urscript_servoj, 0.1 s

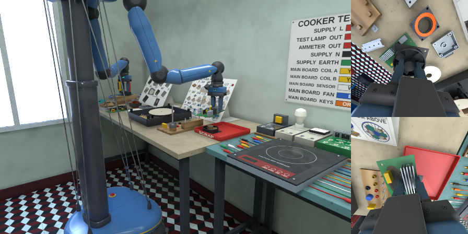R joints 35 11 89 1 -100 -42, 433 -461 124, 2 0 -100, 12 -99 0, 32. L joints 27 9 98 0 -109 1, 440 398 156, -2 -1 -100, 46 -89 -1, 31. Torso joints 789. Base. Camera -730 -1200 412, 72 65 -24, 67 -74 -2
servoj([0.6163, 0.1972, 1.5621, 0.0161, -1.7444, -0.7355]) # right
rq_move(169) # right
servoj([0.4668, 0.1620, 1.7118, -0.0049, -1.8986, 0.0116]) # left
rq_move(172) # left
set_torso([0.789])
set_base([0.000, 0.000, 0.0000])

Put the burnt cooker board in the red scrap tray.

servoj([0.7313, 0.2740, 1.4392, 0.0035, -1.7025, -0.6959]) # right
rq_move(199) # right
servoj([0.4665, 0.1617, 1.7125, -0.0060, -1.8990, 0.0116]) # left
rq_move(201) # left
set_base([0.000, 0.000, 0.0002])
